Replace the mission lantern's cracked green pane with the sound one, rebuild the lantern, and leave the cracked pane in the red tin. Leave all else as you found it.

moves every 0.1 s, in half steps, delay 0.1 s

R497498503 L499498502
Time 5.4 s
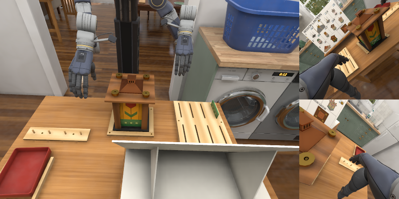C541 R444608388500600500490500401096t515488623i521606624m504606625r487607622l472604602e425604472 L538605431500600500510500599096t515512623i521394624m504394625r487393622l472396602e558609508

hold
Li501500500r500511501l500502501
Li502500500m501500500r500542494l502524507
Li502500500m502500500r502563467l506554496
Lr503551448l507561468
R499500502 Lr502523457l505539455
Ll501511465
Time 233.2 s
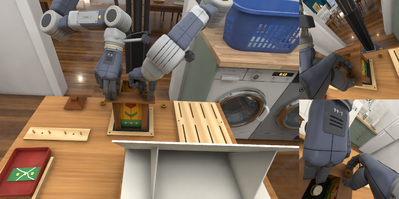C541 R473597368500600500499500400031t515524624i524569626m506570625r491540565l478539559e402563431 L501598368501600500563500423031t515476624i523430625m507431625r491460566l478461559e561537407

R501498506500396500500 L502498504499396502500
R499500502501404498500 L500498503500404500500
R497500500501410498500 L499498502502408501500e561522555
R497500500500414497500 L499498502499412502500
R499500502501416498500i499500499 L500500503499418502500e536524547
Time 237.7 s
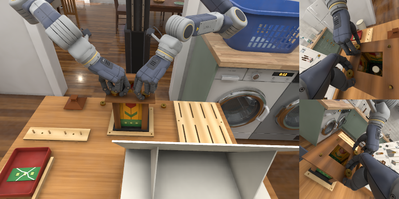C541 R473597368500600500598500521031t515524624i524569625m506570625r490540563l478539559e400544416 L501597369500600500562500579031t515476624i524431626m506430626r491460564l479461558e581557432

R499500502499398502500t501509498i500496499m500496498r500500501l501500499 L502500501500398497500t500492499i499504499m500504499r499499500l500499499e433542487
R500500503499394502500t500504500i500496500m500495500r500500501l501500500 L500500503500392497500t500495500i500506500m500506500r500500501l500500501
R500500503499392502500t500500501 L502500501500390497500t500496500i500505500m500505500r500500501l500500501e409518460
R500498503500416500500t499497501i500498501m500497501l500500501 L500502503501416498500t500501500i500501500m499500500
R502498501502460501500i500496500m500496500 L499502504500460497500t501492498i499501499m500502498l500500499
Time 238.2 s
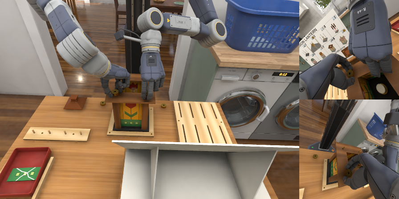C541 R473597368501600500539500592024t516527625i524566625m506565625r491540566l479539559e425534403 L500597368499600500471500596022t514472624i524436626m506435626r490460565l479461559e561565427

Rt500508498i500497499m500497499l500500499 L501500506t502484495i499505498m500506497r500500497l501500497
Rt501517495i499494498m500493497r500500497l500500497 Lt502485496
Rt502523493i498491497m500491496 L503500503501500498500r500500497l501499497
R499498504r500500497l501500497 Lt502485496i499508498m499508497r500500497l501499497
R499498504499508502500t502520494i499491497m500491496r500500497l501501498 L503498503500506500500t501486496i499507498
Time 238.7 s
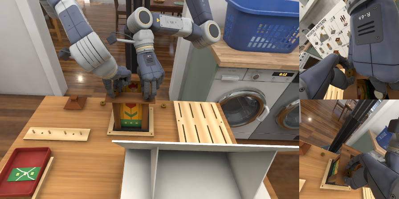C541 R473597368500600500530499595019t515530624i523563625m506563625r491540563l479539557e427534403 L500597368500600500461500592020t516470624i524435625m506434625r490460562l479461556e560565426

R499498504499546502500l501501498e454510509 L502500501500546500500t501484495i499508498r500500497l500500498
R499500504498586499500r500500497l500500498 L502500501501588498500t501481494m500508497r500499497l500500498e576488527
R499500504498606499500r499500497l500500498 L500498503500606500500l500500498
R499498504501608498500e398544557 L500500503500608500500i498508497r500499498l500499498e581462521
R499498504501602498500t504520494r500501498l500501498 L500500503500604500500t500482494r500499498
